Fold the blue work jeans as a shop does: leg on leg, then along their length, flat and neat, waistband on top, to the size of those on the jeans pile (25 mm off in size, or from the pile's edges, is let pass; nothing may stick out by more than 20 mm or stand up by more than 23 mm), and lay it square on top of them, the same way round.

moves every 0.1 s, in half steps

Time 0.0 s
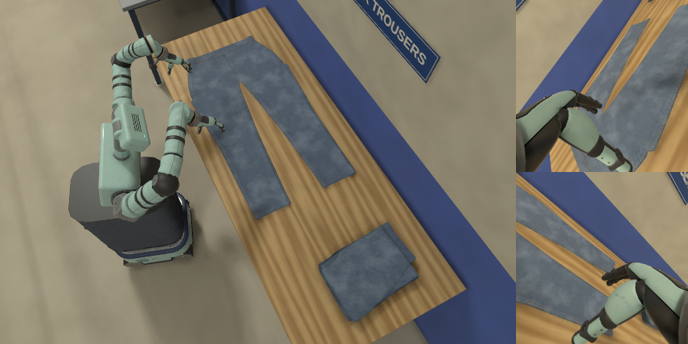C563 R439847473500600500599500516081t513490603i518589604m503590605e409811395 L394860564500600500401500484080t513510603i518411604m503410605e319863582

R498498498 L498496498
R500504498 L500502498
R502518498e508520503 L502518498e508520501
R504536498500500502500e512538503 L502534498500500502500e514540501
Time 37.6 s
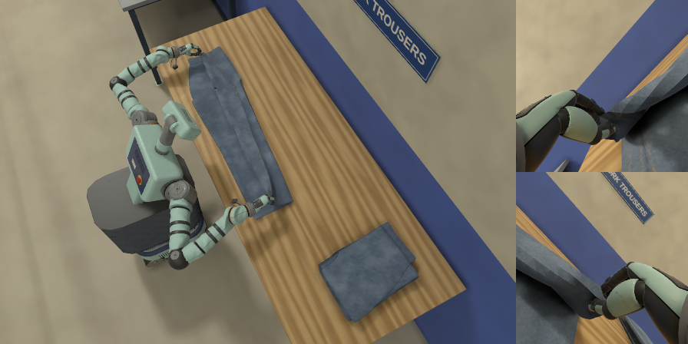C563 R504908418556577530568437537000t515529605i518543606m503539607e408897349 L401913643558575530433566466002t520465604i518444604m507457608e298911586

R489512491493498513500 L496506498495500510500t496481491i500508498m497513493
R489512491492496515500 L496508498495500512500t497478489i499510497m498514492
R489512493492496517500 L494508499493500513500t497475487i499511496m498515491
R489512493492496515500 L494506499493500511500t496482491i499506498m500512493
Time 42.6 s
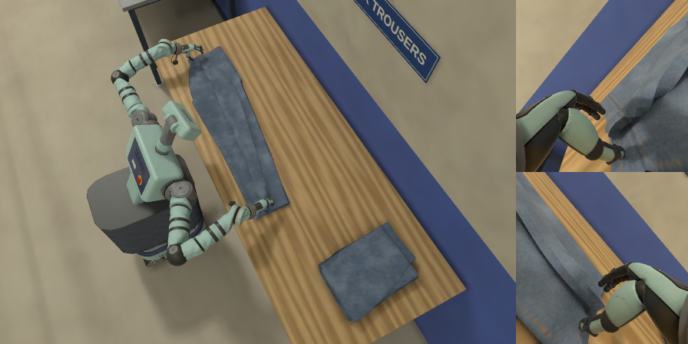C563 R497918414525596516580470552055t513506604i518573606m504573605e408888351 L399918643534592518418539459055t513495605i518426606m504427605e303902589

R498488498 L496490498
R498488500500500502500 L496488498498500502500
R498488500498500504500 L496484498498500504500
R498486500498500504500 L496484496497500506500
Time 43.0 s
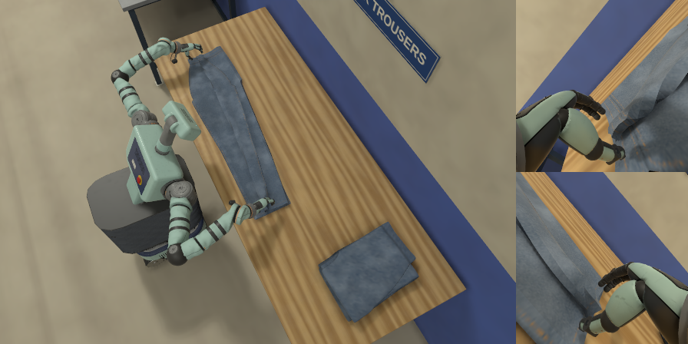C563 R496916414523596515581472552055t513506604i518573606m504573605e409888351 L398916642533593517417537458055t513495605i518426606m504427605e303902590

R498484500498500504500 L496484496497500508500
R500480500497500506500 L496482496497500508500
R500480502497500506500 L496478496497500506500
R498480502498500504500 L496478496497500506500
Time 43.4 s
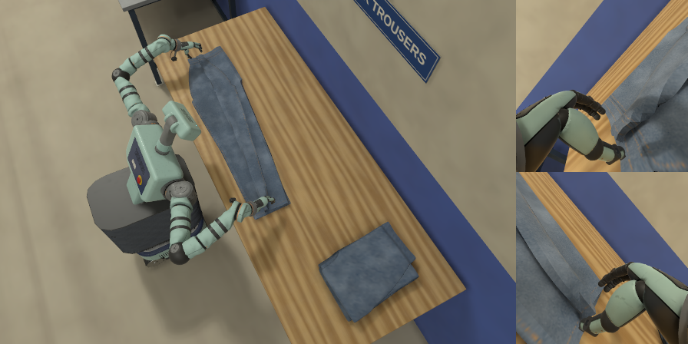C563 R496912415520597513582476552055t513506604i518573606m504573605e411886352 L398912642528595515415532457055t513495605i518426606m504427605e305899590

R496478500496500504500 L496476496495500506500
R498476502496500504500 L496476496495500508500
R498474502498500504500 L499474494497500508500
R498472502498500504500 L497472494497500506500
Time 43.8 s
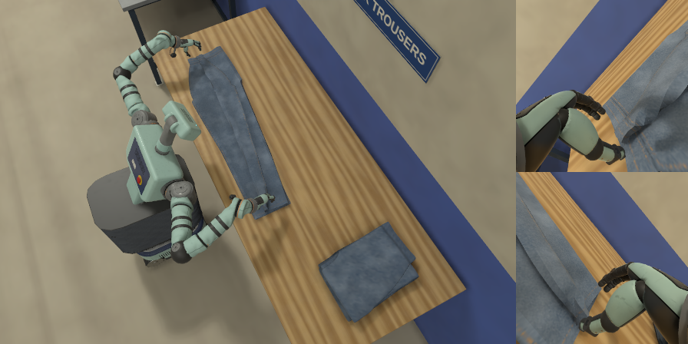C563 R496908415517598510582480553055t513506604i518573606m504573605e413884353 L397908641523597512414526457055t513495605i518426606m504427605e307897591

R498472502497500506500 L497470494497500506500
R498470502497500506500e526498505 L497470494497500508500
R498472502498500504500 L497472494497498506500
R498482502 L498482496
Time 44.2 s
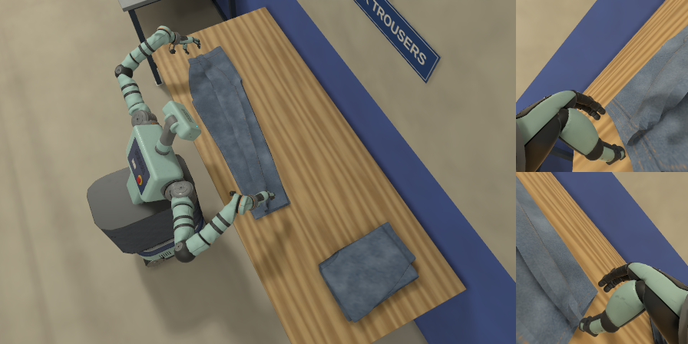C563 R496902416513599508583485554055t513506604i518573606m504573605e417884353 L396902640518598509413521456055t513495605i518426606m504427605e310894592

L498492498500500502500
hold
hold
hold
hold
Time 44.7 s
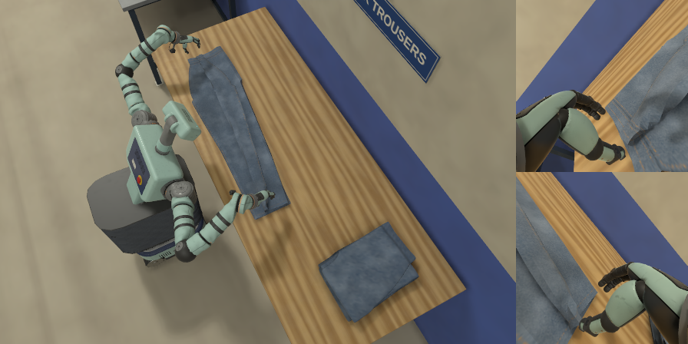C563 R496901416513599508583485554055t513506604i518573606m504573605e417883354 L396901639517598509413520456055t513495605i518426606m504427605e311894593

R497498506498500502500t500506500i500496500m500495500 L509496491t500495500i500505500m500506500
R498498516498498504500t500511500i500490500m500489500 L520496482498502504500t500489500i500510500m500511500
R500498522497498506500t500511500i500489500m500489500 L528498477497502506500t500488500i500511500m500511500
R500500524495498508500t500504500i500498500m500499500 L533498473497502506500t500496500i500502500m500501500
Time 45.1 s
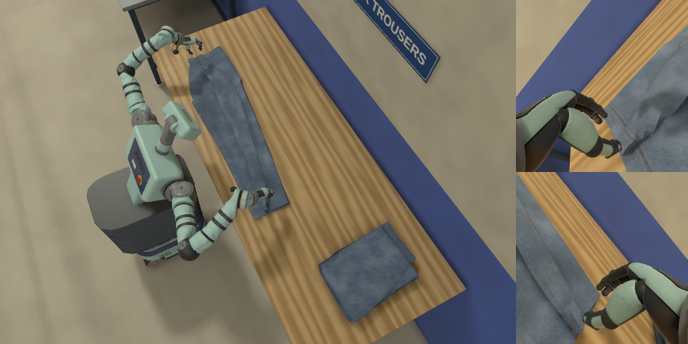C563 R495901420509599506583489555035t513515605i518563606m504563605e421882355 L402902636515599508412516456035t513485605i518436606m504437605e313893594

R497500528495498508500t501515497i500491498m500496499 L535498469497502508500t501486497i500509498m500504499
R497500532495498508500t500502500i500497500m500497500 L539498468495502508500t500498500i500503500m500503500
R497502534495498508500t501507499i500492499m500496500 L542500466495502508500t500493499i500507499m500504500
R497504534495498508500t500496501i500501501m500500501 L544500462495502508500t501485496i500512498m500507499
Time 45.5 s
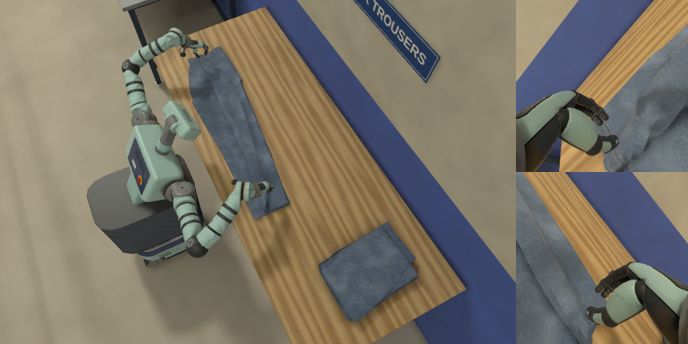C563 R495902427503600502583497556024t513522604i518557605m504560605e429881358 L411902629508600504410509457024t513478604i518442605m504440605e320889595

R497504534495496510500i500502500m500500501 L546500460497502508500t500503500i500499500m500500501
R496504536495496510500 L548502461497502508500m500498500
R498506536493498507500 L548504459495502508500t499510502
R498508536493498507500 L548504459495504508500m500499500
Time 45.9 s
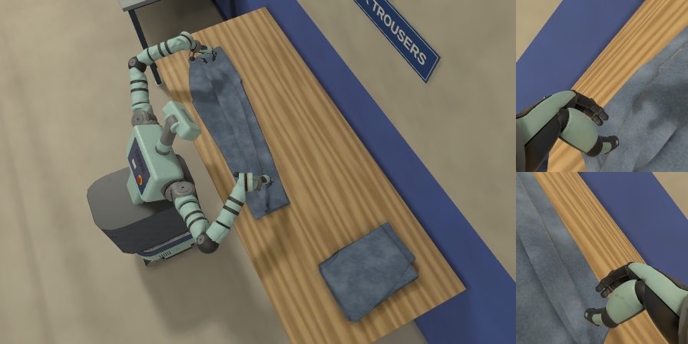C563 R494904435496600497581505558029t513519604i518560605m504561606e439882362 L422904620502600501409502458028t513481604i518440605m504440605e330885597

R499508534495496508500m500500499 L548506459497504508500
R497512534495496508500t500499500 L546508458497502506500
R497514532495496508500 L544512460498502504500
R497514530495496506500 L542516462498502504500
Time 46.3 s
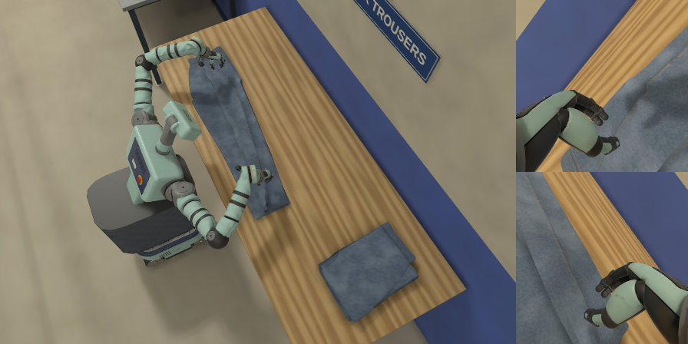C563 R494908443490599492579512560030t513518604i518561605m504561605e448884367 L432907611497600499408497460029t513482604i518440605m504440605e340882597

R497514528497498506500 L538518466498502504500e544498500
R497514526497498506500 L535518467498502504500
R498512522496498504500 L531516471
R498508518498498504500 L524512476500502502500
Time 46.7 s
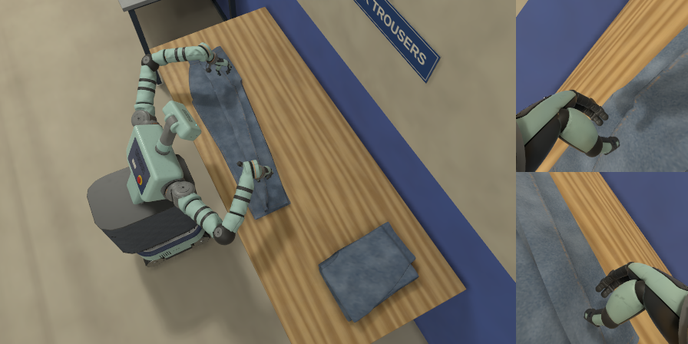C563 R494911448487598489578517561030t513518604i518561605m504561605e454886372 L440911604494600498408494462029t513482604i518440605m504440605e348881596

R497502510 L512506485
hold
hold
L498496500
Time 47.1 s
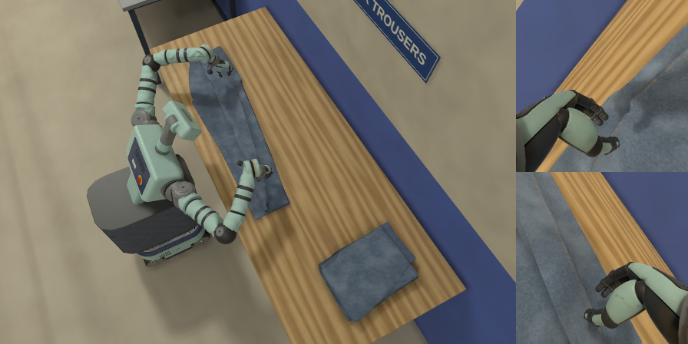C563 R494912449486598489577518561030t513518604i518561605m504561605e455886373 L441912603493600498408493462029t513482604i518440605m504440605e349881596

R500498498
R500502498 L500502500
R498506500 L500506500
R498508500 L498508500
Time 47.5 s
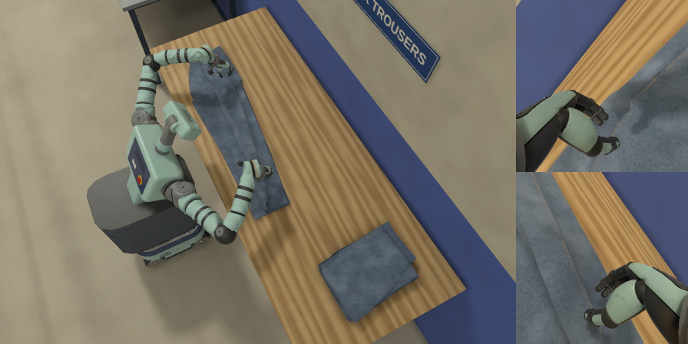C563 R494913449486598489577518561030t513518604i518561605m504561605e455886373 L442913603493600498408493462029t513482604i518440605m504440605e349881596

R498510500 L498510500
R498512500 L500512500
R500512498 L502514500
R500512500 L502514500
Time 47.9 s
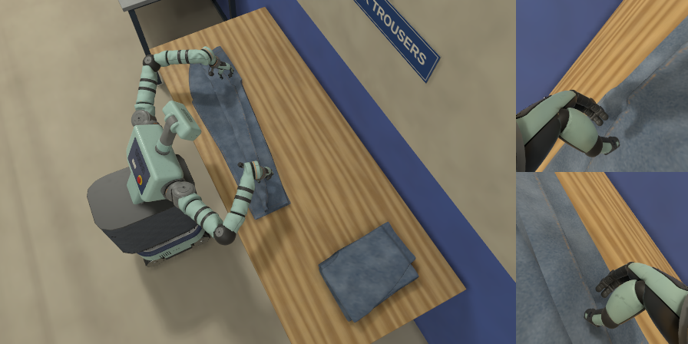C563 R494916449486598489577518561030t513518604i518561605m504561605e455887372 L442917604493600498408493462029t513482604i518440605m504440605e349882596

R498512500 L500514500
R498512500 L500512500
R498512498 L500510500
R498510498 L500510500
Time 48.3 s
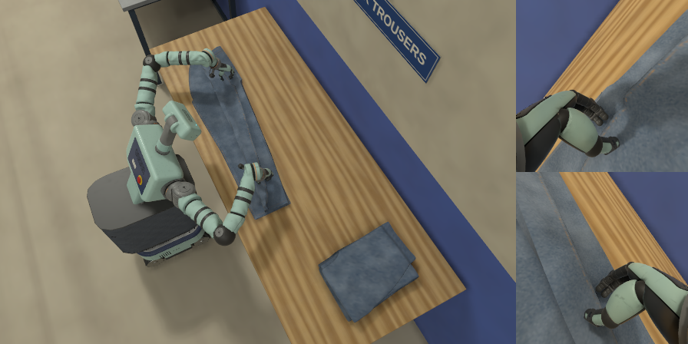C563 R494920449486598489577518561030t513518604i518561605m504561605e454887372 L443920604493600498408493462029t513482604i518440605m504440605e349882597

R498506500 L498508500
L498502500
hold
hold
R496498498t500503500i500498500m500498500 L496496498t500497500i500502500m500503500
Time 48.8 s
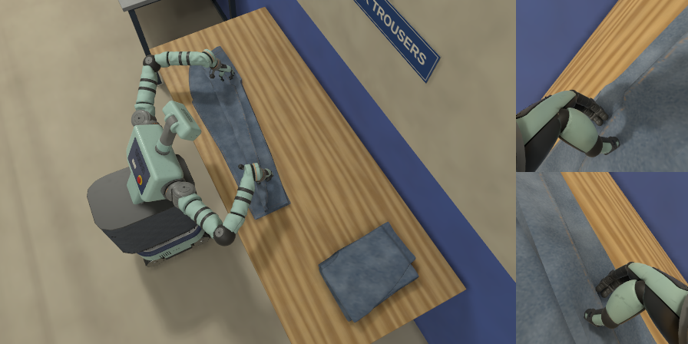C563 R494921449486598489577518561030t513518604i518560605m504561605e454887372 L443921604493600498408493462029t513482604i518440605m504440605e349883597

R494498495t500505500i500496500m500496500 L494496497t500495500i500504500m500505500
R494496495i500496500 L492496495m500505500
R494496497t500504500i500496500m500496500 Lt500496500i500504500m500505500
R494498497t500504500i500496500m500496500 L494498497t500496500i500504500m500505500
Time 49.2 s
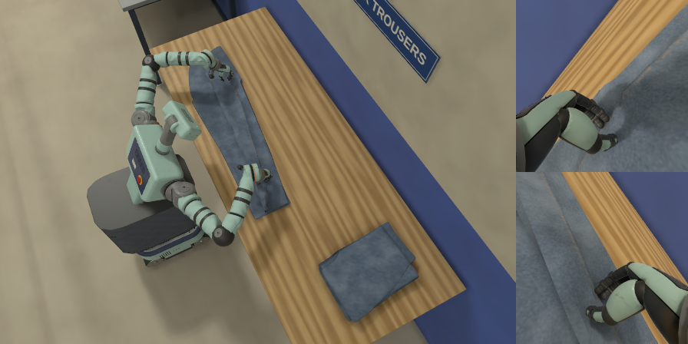C563 R493921448486598489577518561020t513523604i518556605m504556605e453887371 L442921604494600498408493462018t513477604i518445605m504446605e348883597

R494498495t500504500i500496500m500496500 L492498497i500504500m500505500
R494498495t500504500i500495500m500496500 L492496495t500497500i500504500m500505500
R494498495t500504500i500495500m500496500 L494496495t500496500i500504500m500505500
R494498495t500504500i500495500m500496500 L494498497t500496500i500504500m500505500
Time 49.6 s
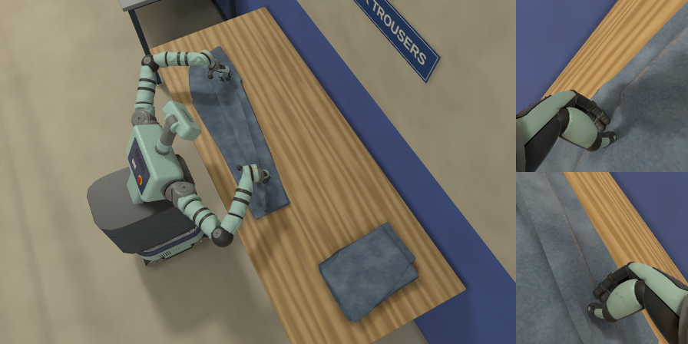C563 R492921448486598489577518561010t513528604i518550605m504551605e452886370 L441921603494600498408493462009t513473604i518449605m504452606e347883597

R494498495t500504500i500495500m500496500 L492498497t500496500i500504500m500506499
Rt499504500i500495500m500496500 Lt500496500i500505500m500506499
Rt499504500i500494500m500496500 Lt500496500i500505500m500505500
Rt500505500i500494499m500495500 Lt500496500i500505500m500505500
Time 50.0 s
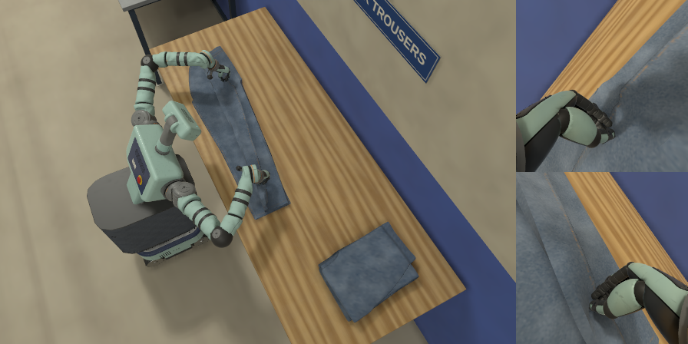C563 R492921447486598489577518561000t512532605i518545606m504546605e452886370 L440921603494600498408493462000t513468604i518455606m504458605e347883597

Rt500505500i500493499m500495500 Lt500495500i500505500m500505500
Rt500505500i500495498m500495500 Lt500495500i500506499
Rt500506500m500495500 L498496498t500495500i500506498
Rt501506499i500499500m500499500 Lt500494500
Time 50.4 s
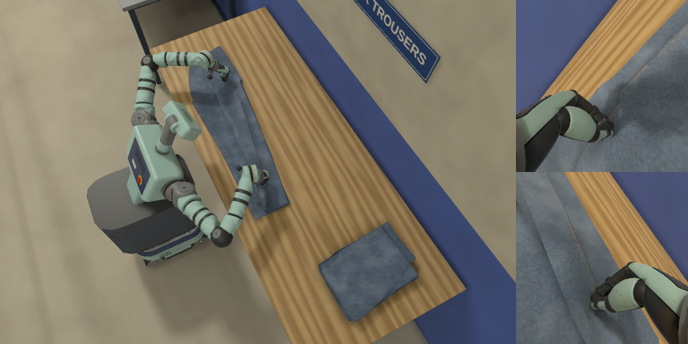C563 R492921447486598489577518561000t512535606i518542605m504541606e452886370 L440921603493600498408493462000t513466606i518458605m504461606e347883597

Rt502516494i499492497m500496498 Lt500490498m500503499
Rt504529487i497481491m501491495 Lt502480491i498512495m501507496
Rt505536480i496476486m501487492 Lt504467483i496521489m501511493
Rt505533481i496477487m501488493 Lt505466480i495524486m500512492
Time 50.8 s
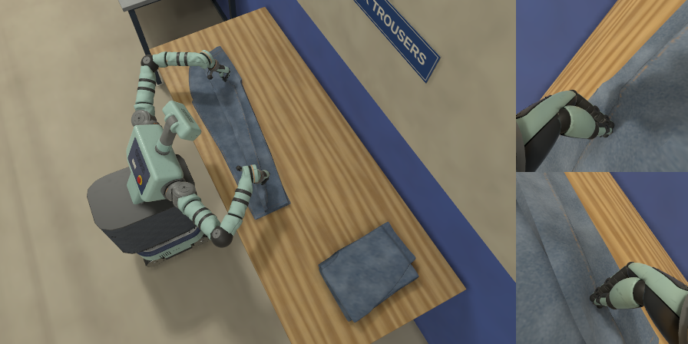C563 R492921447486598489577518561000t511542604i518539605m504540605e452886370 L440921603493600498408493462000t512461604i519460605m505462605e347883597

hold
hold
R496500500 L498498500t505469482i496520488m501511493
R496502500 L498502500
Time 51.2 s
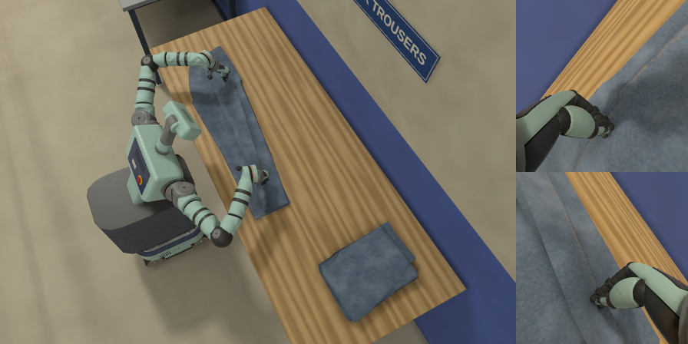C563 R492921447486598489577518561000t511542604i518539604m503540605e452886370 L440922603493600498408493462000t512459604i518461604m504463605e347883597

R498502498 L498502500
R500502498 L498502500
hold
R498498500
R498498500
hold
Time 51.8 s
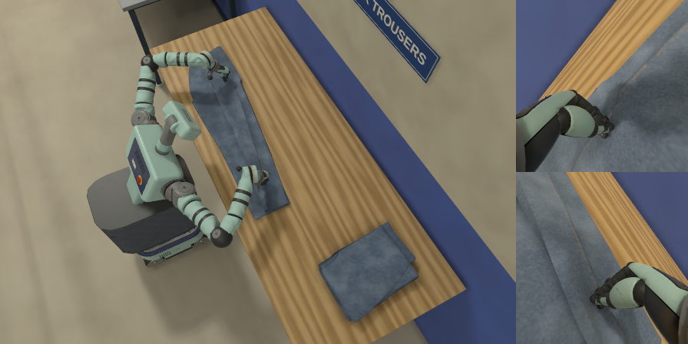C563 R492922447486598489577518561000t511542604i518539604m503540605e452886369 L440922603493600498408493462000t512459604i518461604m503463605e347883597

hold
hold
R494498497 L492498497
R488498495 L486498495
R486498495 L485498492
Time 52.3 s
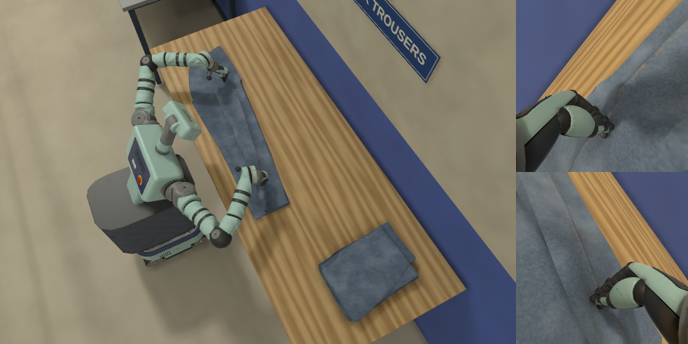C563 R490922447486598489577518561000t511542604i518539604m503540605e451886369 L438922602494600498408493462000t512458604i518461604m503463605e345883597

R486498495 L485498492
R488498495 L484498494
R488498495 L485498492
R489498493 L485498492
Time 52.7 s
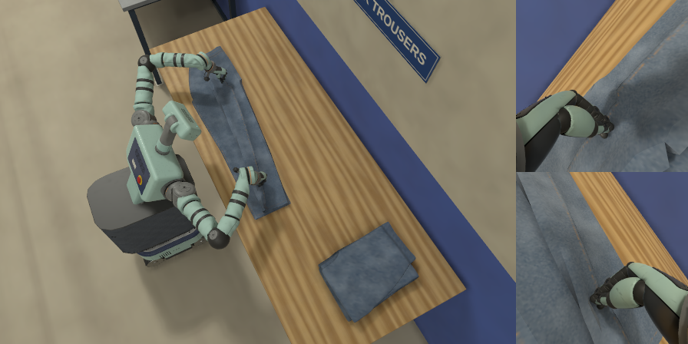C563 R488922446486598489577518561000t511542603i518539604m503540605e449885368 L436922601494600498408493462000t512458604i518461604m503463605e343883597

R489498493 L484498494
R486498495 L484498494
R486498495 L485498492
R489498493 L485498492
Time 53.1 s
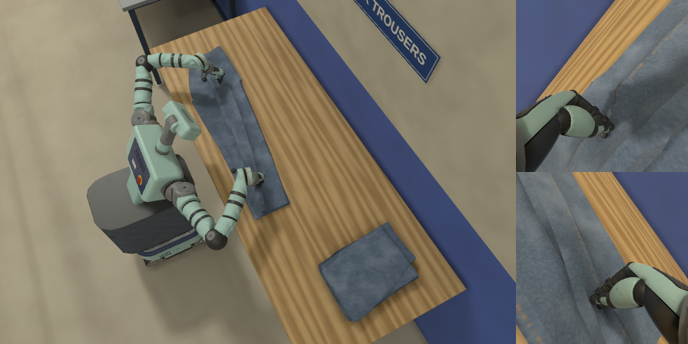C563 R486922445486598489577518561000t511543603i518539604m503540605e447884366 L433922599494600498408493462000t512458604i518461604m503463605e340884597

R489498493 L484498494
R488498495 L484500494
R488498495 L484500494
L490498495
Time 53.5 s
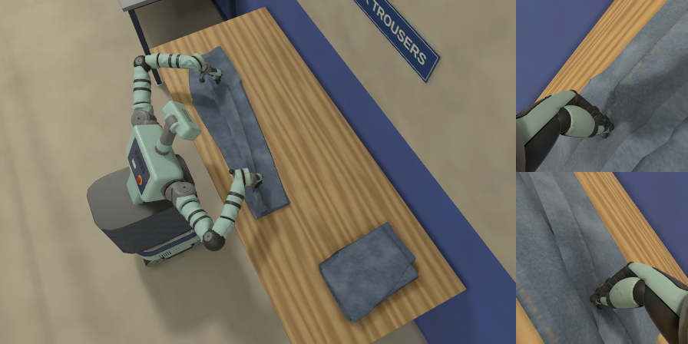C563 R484922444486598489577518561000t511543603i518539604m503539605e445883365 L430922598494600498408493462000t512458604i518461604m503463605e337884597

Rt506529483
hold
hold
R496498498 L490498495
R494498497 L485498492
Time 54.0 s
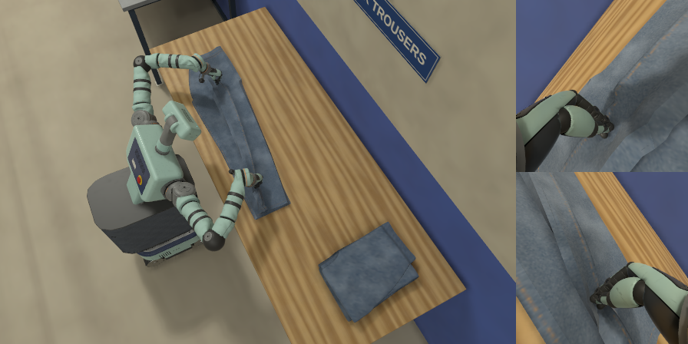C563 R484922444486598489577518561000t511543603i518539604m503539605e444883365 L429922598493600498408493462000t512458604i518461604m503463605e336884597

R494498497 L481498492
R494498497 L481500492
L483500492
R496498498 L483498492
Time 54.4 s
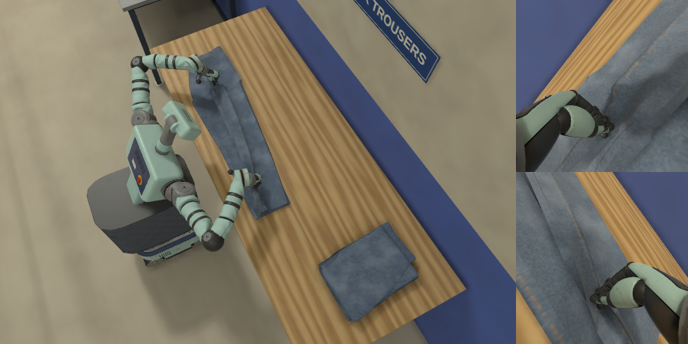C563 R483922443486598489577518561000t511543603i518539604m503539605e444883365 L425922596494600498408493462000t512458604i518461604m503463605e333885597

R494498497 L481498492
L481500492
R494496497 L481500492
L481498492
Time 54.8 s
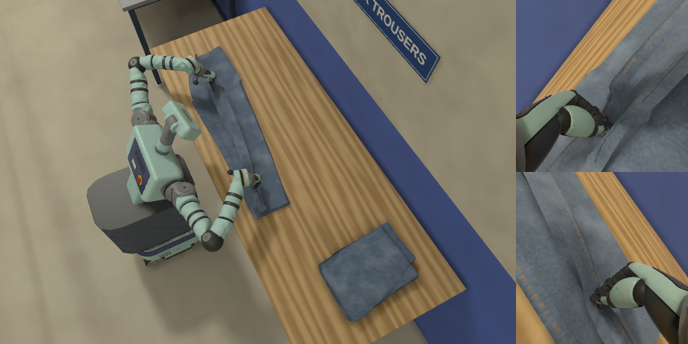C563 R482922443486598489577518561000t511543603i518539604m503539605e443883364 L422922595494600498408494462000t512458604i518461604m503463605e329886597

R494498497 L481498492
R494498497 L481500492
L481500492
R496498498 L483498492
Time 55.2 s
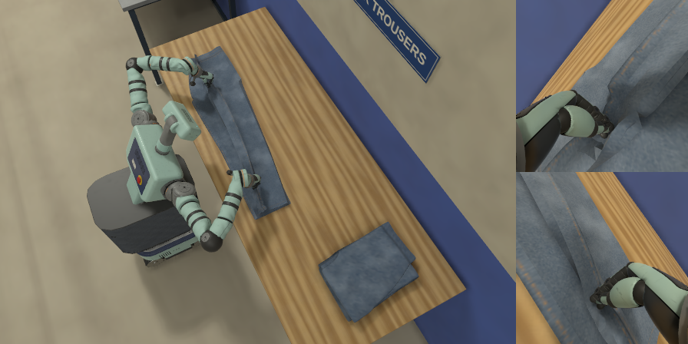C563 R481922443486598489577518561000t511543603i518539604m503539605e442882364 L418922593494600498408494462000t511458604i518461604m503463605e326887596

R494498497 L483498492
L481500492
R494496497 L481498492
L481498492
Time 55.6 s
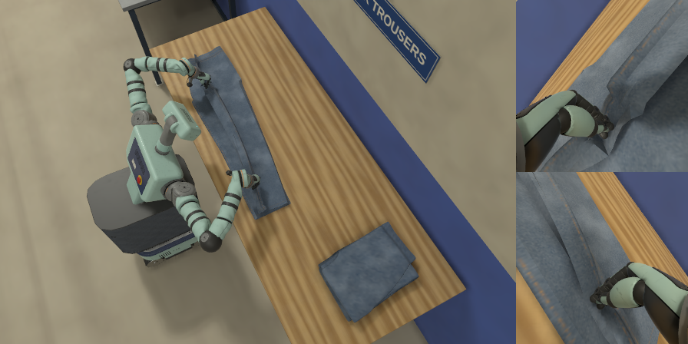C563 R481922442486598489577518561000t511543603i518539604m503539605e441882363 L414922592494600498408493462000t512457603i518461605m503463605e322888596

R496498498 L481498492
R496498498 L485498492
L490498495
hold
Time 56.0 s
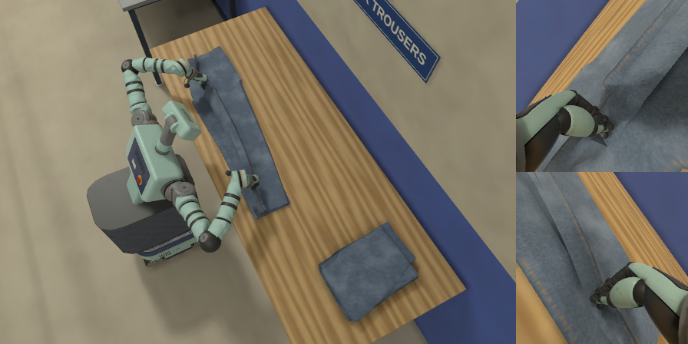C563 R480922442486598489577518561000t511543603i518539604m503539605e441882363 L411923590494600498408493462000t512457603i518461605m503463605e320889595

hold
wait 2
R494480497t506528483m502490494 L496484498t505473484m501509494
R494462497t504516491i498490494m501498497 L494474497t504485491i498510494m500500498
R496460502500500498500t502490501i501509501m500513501 L496470498t502510500i500492500m499482502
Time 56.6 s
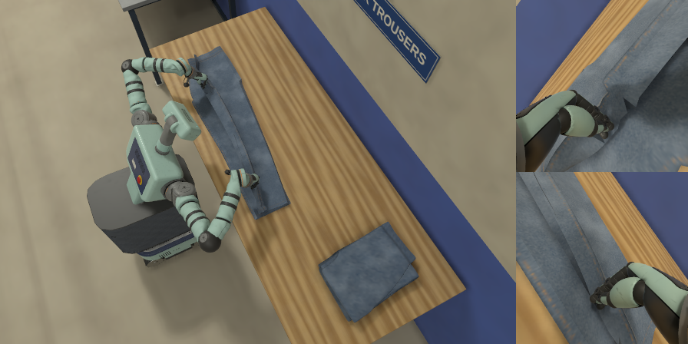C563 R480919442486598489577518561000t511543603i518539604m503540605e441882363 L411920590494600498408493462000t512457603i518460605m503463605e320889595

R497464508502502496500t501473502i499524501m500522502 L498468498t501526502i501477502m499475501
R500466518502504496500t501470502i499523501m500520501 L502470498500496500500t501530503i500480501m500474502
R501466528502504496500t501476501i499518500m501514500 L508472497500494498500t501524502i499483500m501485500
R500472540505504494500m501508499 L515472491500496498500m501494499
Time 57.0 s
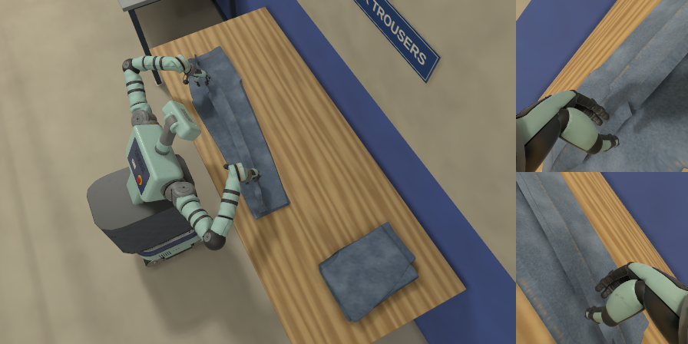C563 R480911446489599491579514560032t513517605i518563606m503562606e446883366 L412914590494600498409494460032t513483605i519439606m503436606e322888596

R497478548505504494500 L517472490500496498500
R495484548505504494500m500502500e548508541 L521476488500494498500m500499500
R493490548505502494500 L523480486500494498500
R491494549505502494500 L524486482502496498500
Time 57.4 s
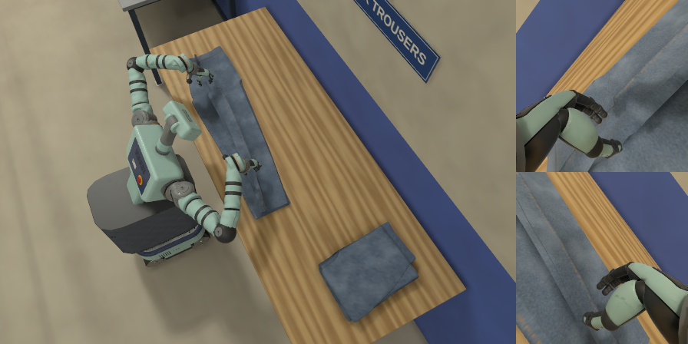C563 R479908457492600495581509558040t513513604i518566605m504566605e457885375 L417909587495600497410495456040t513487605i518435605m503434605e328886596

R489496549505502494500 L522490482502496498500
R487496549505502494500 L522492480500498496500
R485494551 L522494478500500496500
R485496553502500496500 L522496478502500496500
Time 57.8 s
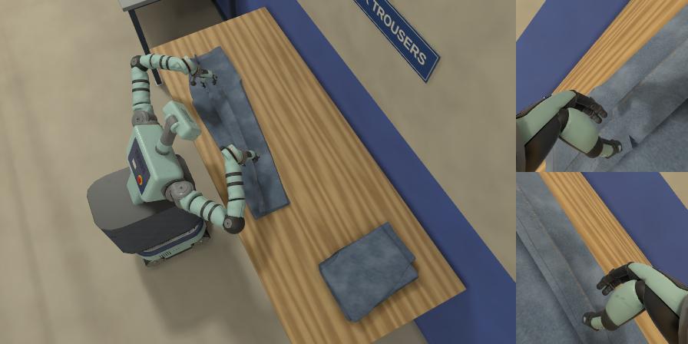C563 R477908469496600497582505557040t513513604i518566605m504566605e465885385 L422908583497600498411497455040t513487605i518435605m503434605e334883597

R485496551503502494500 L520496478
R485496547504502496500 L520496476502500498500
R486496543504500496500 L520496478500500496500
R486498539 L516496480500500496500
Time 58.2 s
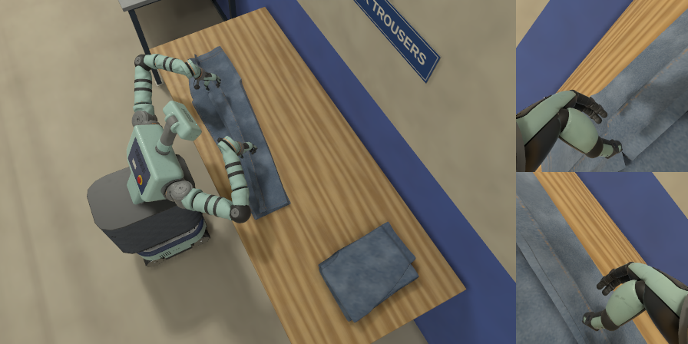C563 R474908480499600499583502556040t513513604i518566605m504566605e470884396 L428908579499600500411499455040t513487605i518435605m503434605e339881596

R487496533502500498500 L514496481
R492498517 L507496489
R496498504502500498500
hold
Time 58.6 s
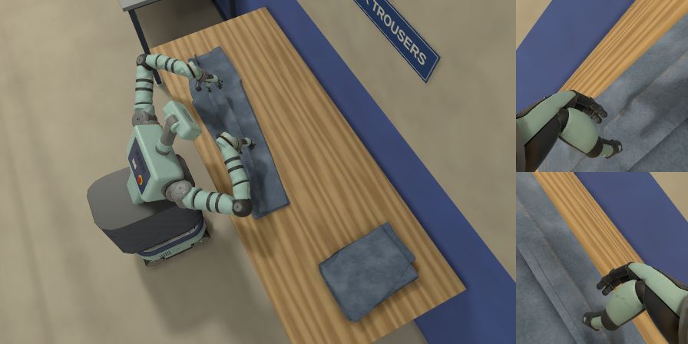C563 R473908484500600500583500556040t513513604i518566605m504566605e472883401 L430908577500600500411500454040t513487605i518435605m503434605e342880596

R498496498
L500496498
R502496500498500504500 L506496501498500504500
R504496500495500508500 L512498503497500508500e528502501
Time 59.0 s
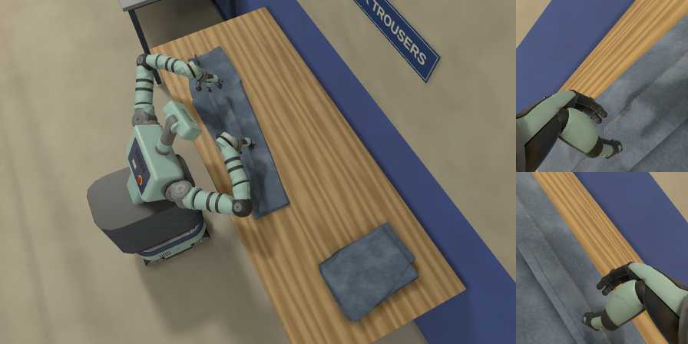C563 R473907484499600499583501556040t513513604i518566605m504566605e472883402 L430908577499600499411498455040t513487605i518435605m503434605e343880596

R504498500493500511500 L516498504495500510500
R506500503491500511500 L518500504493500511500
R506500503491500513500 L518500504495500514500
R506502503490500515500 L518500504494500516500
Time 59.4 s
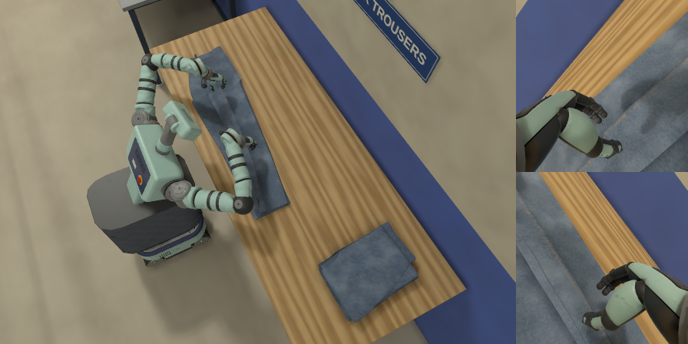C563 R474908485490599493582513555040t513513604i518566605m504566605e473883404 L434908578489599495412488455040t513487605i518435605m503434605e349879595

R506504501490500515500 L516500504492500515500
R504504500490500515500 L514504503492500515500
R504504502490498515500 L512506503492500515500
R504506502490498515500 L510506503492500515500
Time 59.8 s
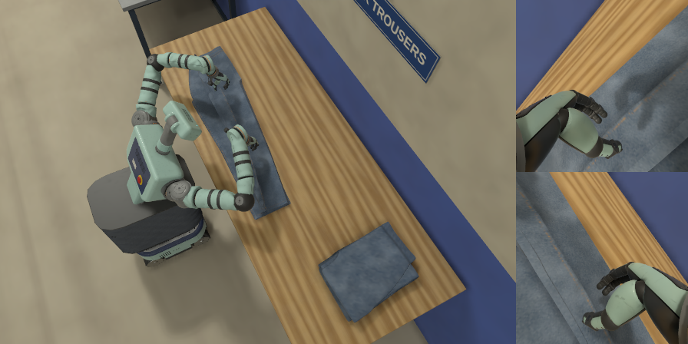C563 R475909485478596485579527554040t513513604i518566605m504566605e473882408 L437910579477597488414474456040t513487605i518435605m503434605e357878594

R502510500490500515500 L508508501492500515500
R500512500491500513500 L506510499492500515500
R498516498493500507500 L502516500495500512500
R498524498498500504500 L498522500497500506500
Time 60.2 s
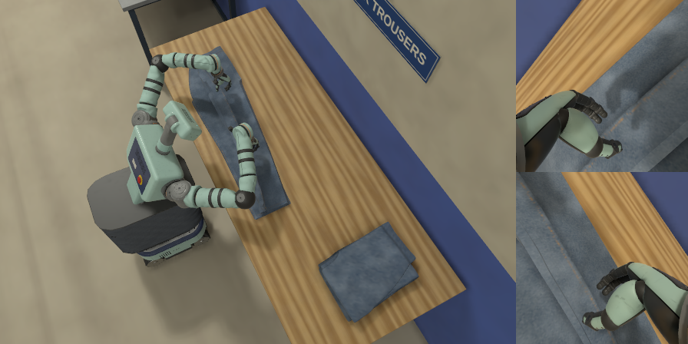C563 R476913485469592478576538552040t513513604i518566605m504566605e474883410 L439913579466593483418462458040t513487605i518435605m503434605e362878592

R498530498 L496528498
R496532498500500500500 L496532498500500500500
R492520495 L492522495
R491504493 L489506493e502510504
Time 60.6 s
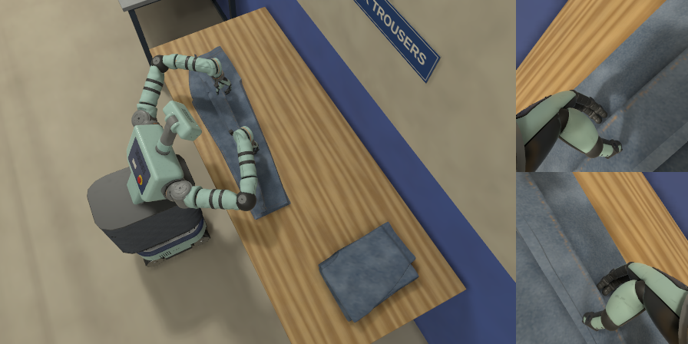C563 R475920485468592478576539552040t513513604i518566605m504566605e475886409 L438920579465592483418461458040t513487605i518435605m503434605e361879593

R487496491 L487496493
R487496491 L487496493
R489498493 L487496493
R489498493 L487498493
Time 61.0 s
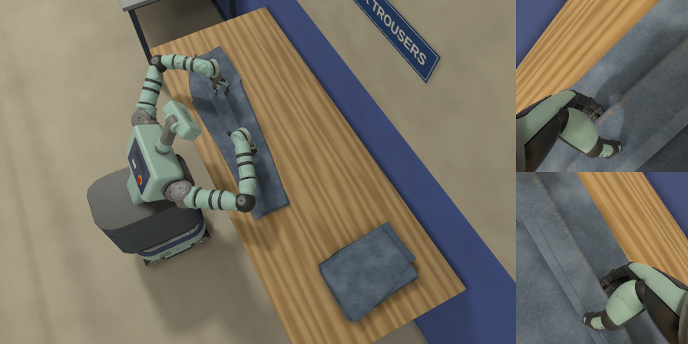C563 R473920484468592478576539552040t513513604i518566605m504566605e474886408 L435920577466592483418461458040t513487605i518434605m503434605e359880594

R487496491 L488498495
R487496491 L488496495
L490496495
hold
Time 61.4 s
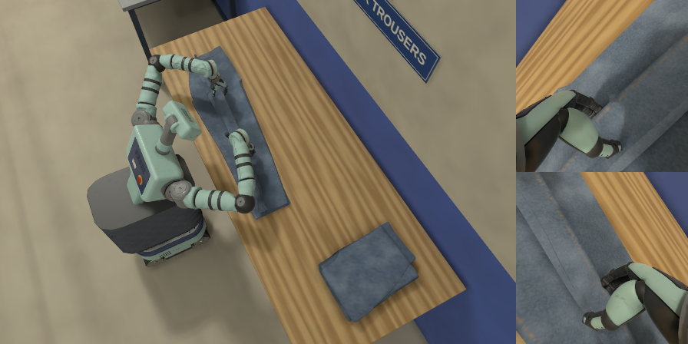C563 R471919482468592478576539552040t513513604i518566605m504566605e474885406 L433920576466592483418461458040t513487605i518434605m503434605e357880594

hold
hold
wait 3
Rt500504500i500497500m500497500 Lt500496500i500504500m500504500
Rt500505500i500495500m500495500 Lt500494500i500505500m500505500
